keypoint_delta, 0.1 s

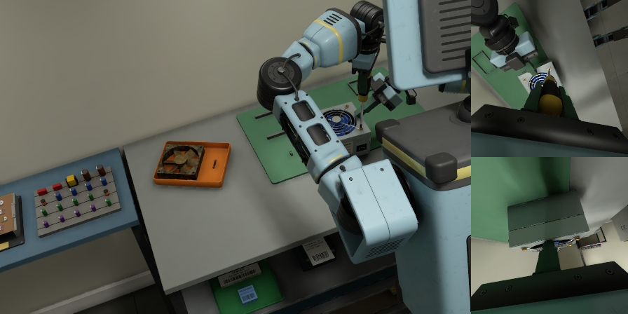R 233 1122 1232, -78 59 -20, 24 0 -97, 0. L 232 965 1173, 0 100 0, -40 0 -92, 31. Base. Camera 1235, -9 71 69, 99 13 0

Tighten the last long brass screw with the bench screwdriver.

R499506500503504499503503499 L501501503522499527477499474 B500500500
